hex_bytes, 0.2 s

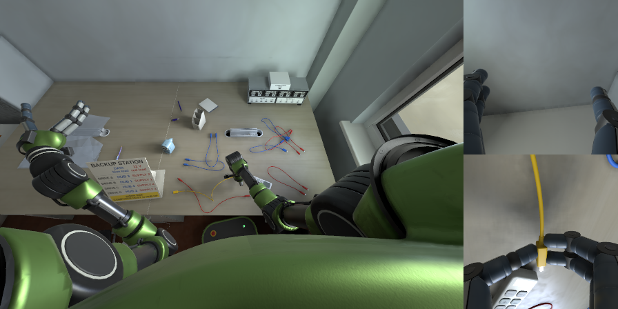R 48 962 349, 7 96 27, -26 -24 94, 5, tips 0 -11 128, 12 11 130, -12 11 130. L -529 344 341, -11 -13 98, -99 -11 -12, 126, tips 0 75 146, 12 -74 147, -12 -74 147. Base. Head -12 62. Camera 1735, 0 88 47, 100 0 0

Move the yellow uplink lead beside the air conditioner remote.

8037EC87A801812822FFF800800800800800800800800800800800800800800800000800800800800800800800800800800800800800800
